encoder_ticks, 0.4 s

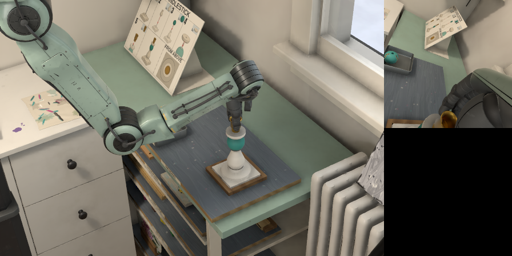R joints 16 19 94 37 -102 -66, 597 -21 231, -1 0 -100, 48 88 0, 22, tips 19 34 149, 31 75 150, 8 76 149, -13 49 75. Torso joints 839. Camera -182 -1265 1356, 36 70 -62, 87 -49 -5
2232,2264,3119,2466,892,1296,22,19,34,149,31,75,150,8,76,149,-13,49,75,839

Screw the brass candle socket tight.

2185,2149,3281,2280,1072,1695,7,21,50,145,29,67,148,8,69,147,-13,50,70,839
